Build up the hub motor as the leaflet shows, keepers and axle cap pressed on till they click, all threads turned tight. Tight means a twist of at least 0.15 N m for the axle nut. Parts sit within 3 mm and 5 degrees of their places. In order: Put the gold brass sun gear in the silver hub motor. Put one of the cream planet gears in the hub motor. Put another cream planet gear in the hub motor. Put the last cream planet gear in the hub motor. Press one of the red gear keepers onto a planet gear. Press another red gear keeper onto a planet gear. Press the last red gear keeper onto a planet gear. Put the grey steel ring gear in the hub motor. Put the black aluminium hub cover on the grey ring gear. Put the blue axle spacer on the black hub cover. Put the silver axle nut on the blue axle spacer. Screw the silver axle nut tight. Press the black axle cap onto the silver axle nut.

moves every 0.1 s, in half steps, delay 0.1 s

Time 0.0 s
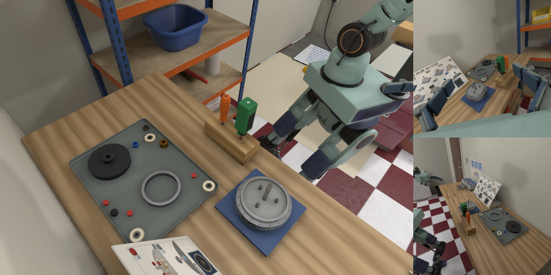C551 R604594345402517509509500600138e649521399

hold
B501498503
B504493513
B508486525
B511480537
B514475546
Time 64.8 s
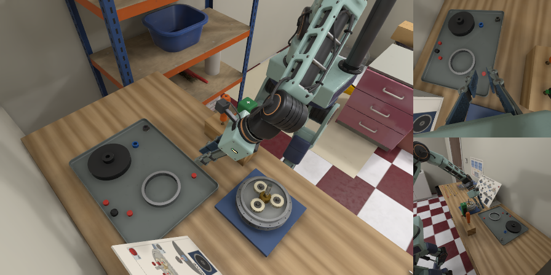C551 R496645351444581518530499596026e578534394

R483566506499476501500
R490552501500486500500
R494530500
R499512501499498499500
hold
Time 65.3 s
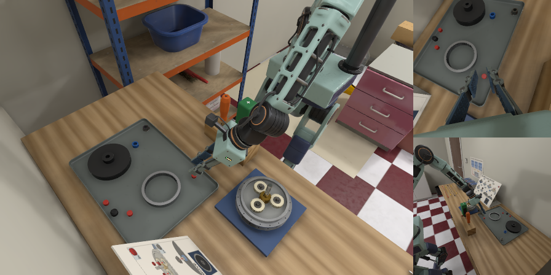C551 R494657352442581510517500598026e577538391

hold
R494514500
R489530500
R489538500
R494536500
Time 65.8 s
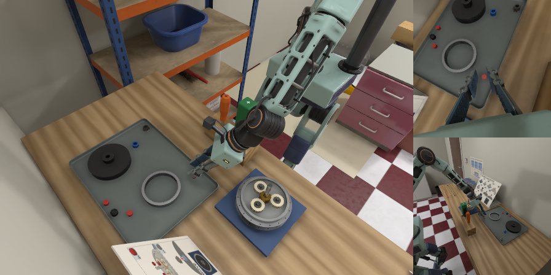C551 R492662352443581510517500599026e575541388

R497528500
R500520500
hold
hold
R500500500
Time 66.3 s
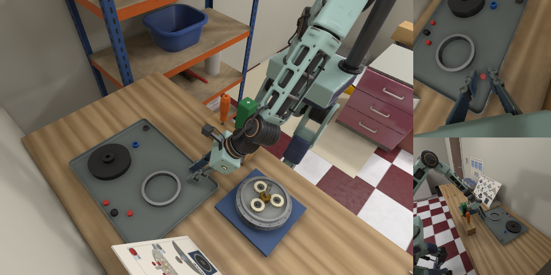C551 R492667352442581510517500599026e575544386

R500500500500500500474
hold
hold
hold
hold
hold
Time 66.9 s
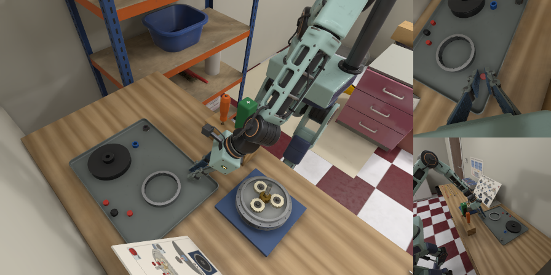C551 R492667352442581510517500599015e575544386

hold
hold
R500472500
R501440499
R504414499500498500500
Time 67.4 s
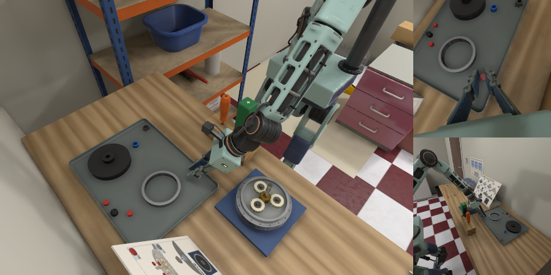C551 R492660352442581510517500599015e575540389

R510406496500496500500
R531410486500496500500
R555422473501496501500
R574442460503494500500
R586456453503494500500
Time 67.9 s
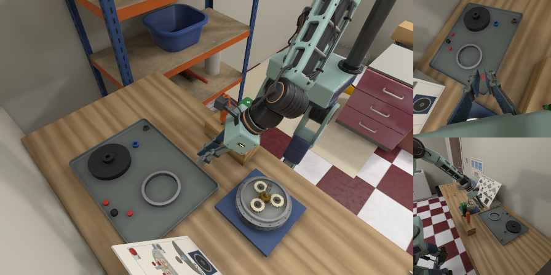C551 R503638346442581507512500599015e582528401

R589466453500494500500
R589470453500494500500e541494504
R589470453500494500500
R590470452500494500500
R590474452500494500500
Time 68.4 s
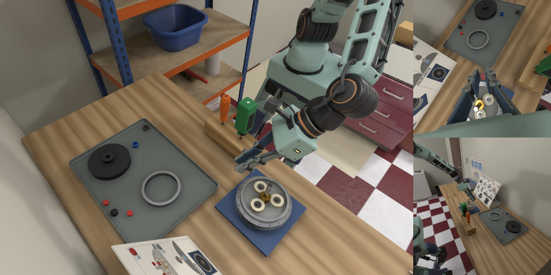C551 R528629333441581503506501600015e592526403

R592480453
R581510459501496501500
R569542462
R542568475
R517580489
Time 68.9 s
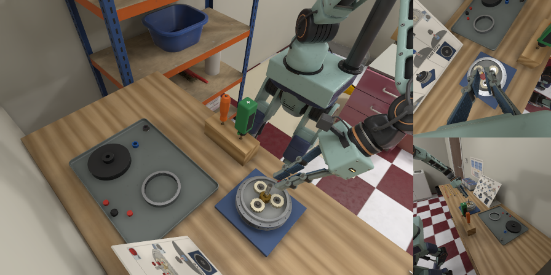C551 R548635323440580503504499600015e599531396

R501568499
R500546500
R500520500
hold
hold
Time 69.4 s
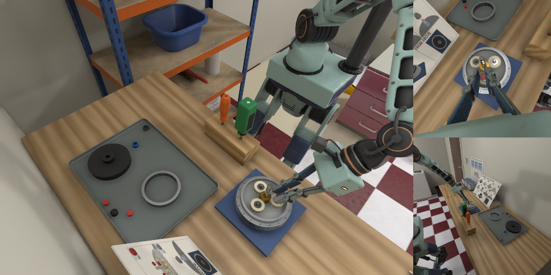C551 R548645322441580502503500600015e600536391

R500500500
hold
R500504500
R499506501
R499508501
R500510500
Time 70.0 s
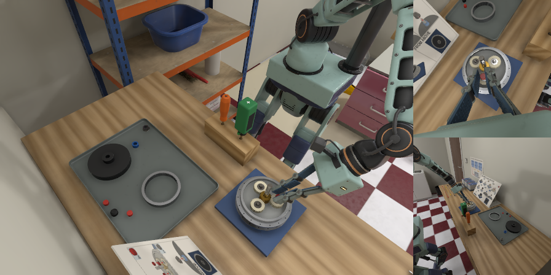C551 R548646323441581502503500600015e600536391

R500512500
R500512500
R500518500
R500522500
R499502499
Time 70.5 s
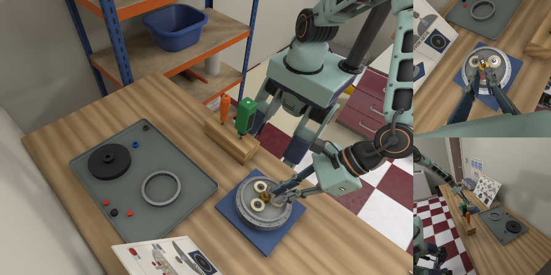C551 R548647323440580501503501600015e600537390

R501500499
hold
hold
hold
hold
hold
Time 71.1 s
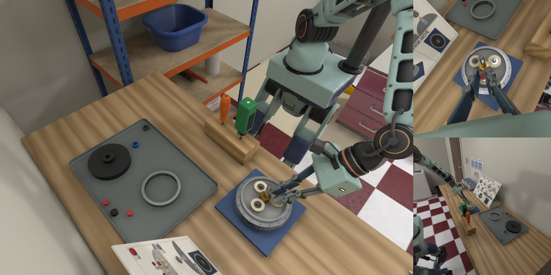C551 R548647322441581502503500600015e600536390

R501498501
hold
R500498500
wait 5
R500504500
R500510500
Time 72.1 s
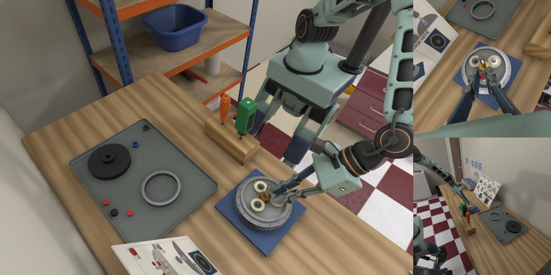C551 R548647323441581502503500600015e600536390

R500512500
R500512500
R500514500
R500518500
R500522500
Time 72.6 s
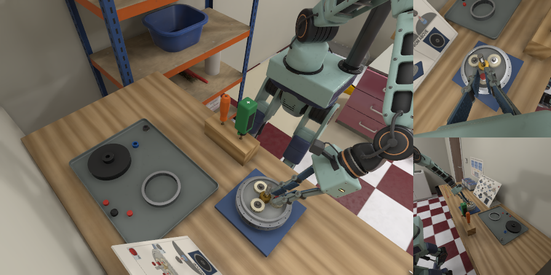C551 R549648323440580502503500600015e600537389

R499502499
hold
hold
hold
hold
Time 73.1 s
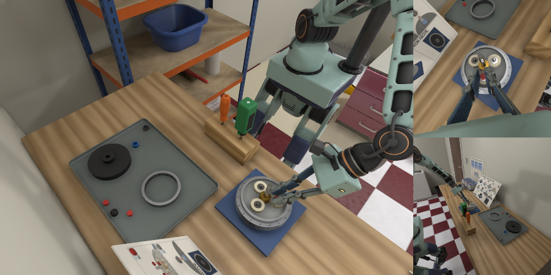C551 R548648323441580502503500600015e600537390

hold
R500504500
R500504500500500506500
R501504501500500511500
R503504500501500513500
R500506500501500513500
R500510500
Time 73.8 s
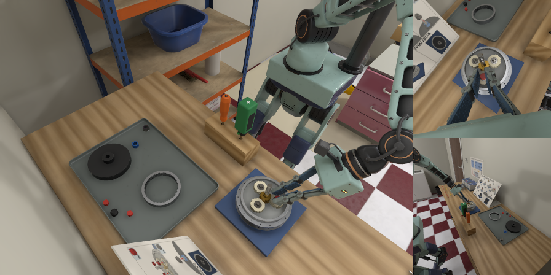C551 R549648323434575502503500600015e604539388

R500514500
R500518500
R499524501
R499502499500500500500
hold
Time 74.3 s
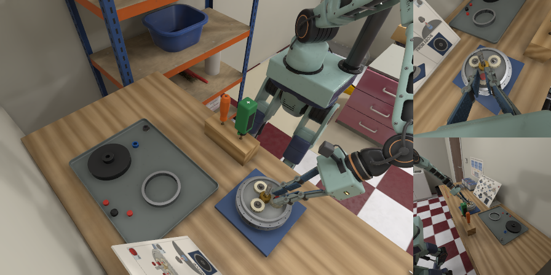C551 R549649323432573502503501600015e605540388

hold
hold
hold
hold
R499500499500500497500
R499498499
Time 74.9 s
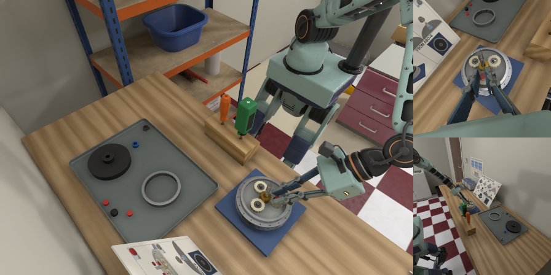C551 R549649323432574502503500600015e605539388

hold
hold
R500498500500498500510
R500498500500498500507
R500500500500500500500
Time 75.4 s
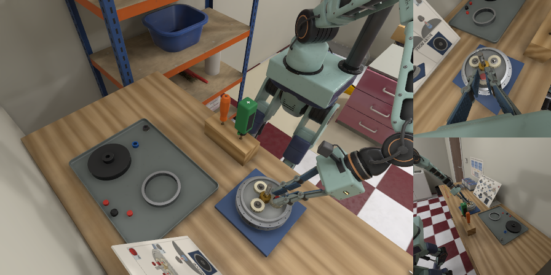C551 R549648322433574502503500600022e604539388

hold
R500486500
R500456500
R497428500
R490410501
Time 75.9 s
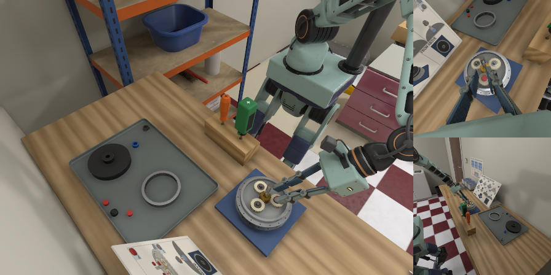C551 R549639322433574502503500600022e603535392

R470420501500498500500
R436444501501494501500
R409474503501488501510
R398500503500486503500
R398518503499486501500
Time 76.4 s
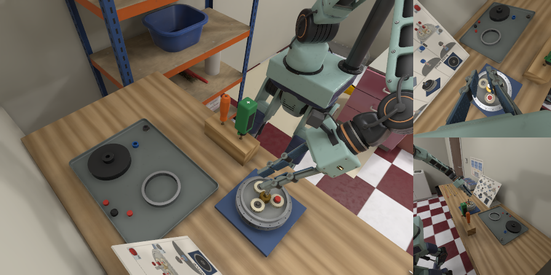C551 R531627323432574497495500600031e595529399

R397526501499484501500
R397526501500482503500
R398526503499480504500
R398526503497480503500
R397524501499482501500
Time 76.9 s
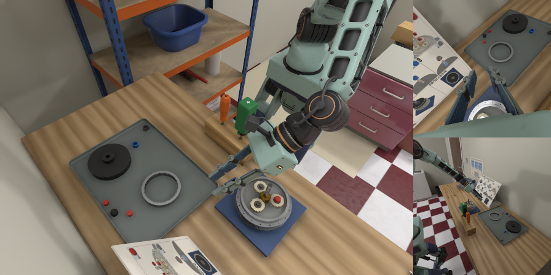C551 R502634324432572486479500598032e584531397

R397524501499482501500
R398524500497480503500
R397526501497480503500
R400526501497482503500
R398528500499482501500
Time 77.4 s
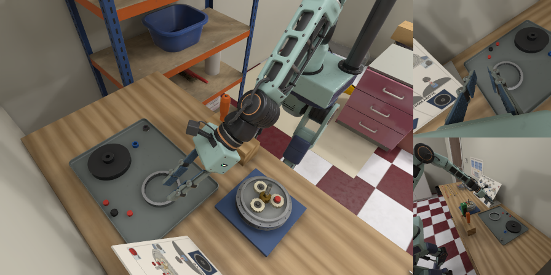C551 R474640325434571474463499593032e568537394

R400534499499482501500
R409542497496486501500
R425552496496488501500
R445554493499490501500
R469546492499494501500
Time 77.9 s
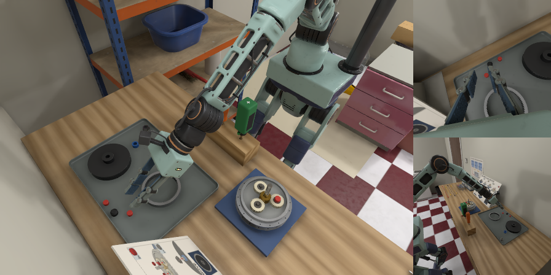C551 R452652325437570466452500588032e550550394

R487532493499496501500
R499514496
hold
hold
hold
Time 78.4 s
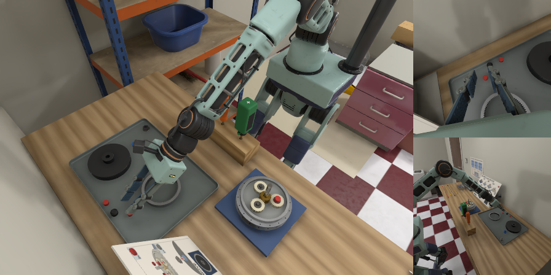C551 R450656324437569464450500587032e549553391

R493514496
R487528493
R486538494
R490538496
R497530497
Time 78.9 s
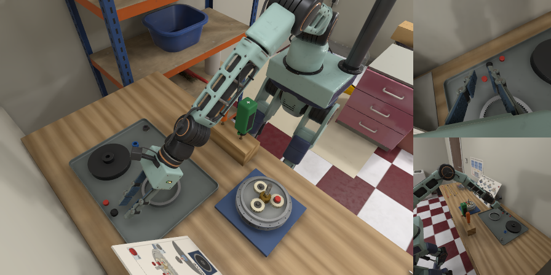C551 R448664323438570464450500587032e548560388

R499520499
R501510499
hold
hold
hold
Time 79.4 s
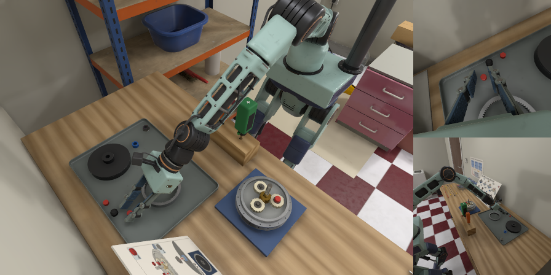C551 R448667323438569464450500587032e549562386

R500500500500500500468
hold
hold
hold
hold
hold
